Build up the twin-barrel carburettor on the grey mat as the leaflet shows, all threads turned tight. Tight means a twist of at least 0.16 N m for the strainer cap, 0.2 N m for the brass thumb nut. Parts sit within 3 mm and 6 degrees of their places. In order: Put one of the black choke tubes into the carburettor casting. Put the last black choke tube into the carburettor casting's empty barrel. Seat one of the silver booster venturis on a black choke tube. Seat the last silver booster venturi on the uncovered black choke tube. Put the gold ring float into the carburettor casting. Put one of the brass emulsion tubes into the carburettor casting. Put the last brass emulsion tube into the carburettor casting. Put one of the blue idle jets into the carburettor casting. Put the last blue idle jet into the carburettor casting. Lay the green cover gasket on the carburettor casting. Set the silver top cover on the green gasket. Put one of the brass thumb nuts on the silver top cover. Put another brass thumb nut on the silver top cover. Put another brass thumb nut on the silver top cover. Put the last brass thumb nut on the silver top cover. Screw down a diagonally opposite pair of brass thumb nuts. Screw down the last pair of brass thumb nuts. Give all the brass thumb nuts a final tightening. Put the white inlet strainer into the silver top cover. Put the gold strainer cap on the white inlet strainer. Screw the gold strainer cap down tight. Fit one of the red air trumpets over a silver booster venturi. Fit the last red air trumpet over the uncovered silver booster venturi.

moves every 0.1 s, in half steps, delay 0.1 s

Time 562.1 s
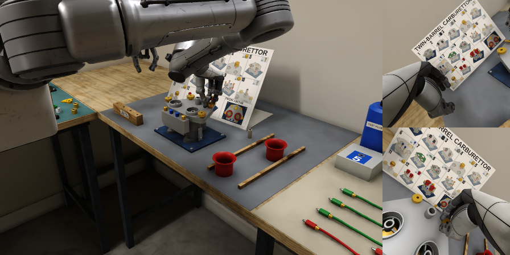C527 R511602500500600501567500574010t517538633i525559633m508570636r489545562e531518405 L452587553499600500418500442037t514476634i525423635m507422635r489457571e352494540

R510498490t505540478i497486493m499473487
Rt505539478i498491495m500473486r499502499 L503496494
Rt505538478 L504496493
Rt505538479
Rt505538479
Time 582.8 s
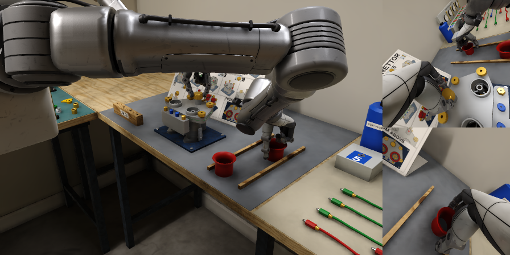C527 R561624459500600500576500565055t511502634i516599636m506547580r489543571e542527366 L502596507500600501401500512013t515469634i516428635m507451567r489454560e406498534

Lt500483495
Lt500483495
Lt500483495
Lt500488497i502512497
L499500501500502500500t500497499i501503499
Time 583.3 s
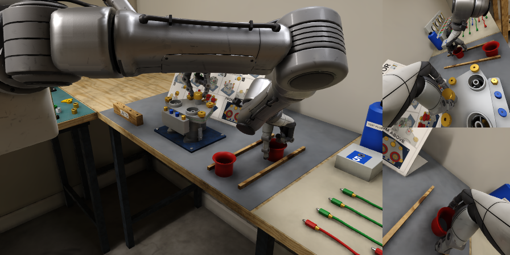C527 R561624459500600500576500565055t511502634i516599636m506547580r489543571e542527366 L502596507501600500404501527013t515470634i516428635m507451567r489454560e409494532

Lt500501500i500499500
hold
Li500499500
Lt500501500i500499500
Lt500503500i500497500
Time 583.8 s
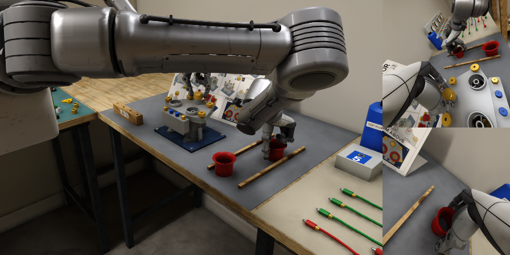C527 R561624459500600500576500565055t511502634i516599636m506547580r489543571e542527366 L503596507501600500404501528016t515472634i517426635m507451567r489454560e409493531

Lt499508500i500493500m500501504r500501504
L497498500m500501506r500501506
L503498514t499504500m500500506r500501506
L506496527501498501500m500500507r500501506
L506496527m500500506r500501505
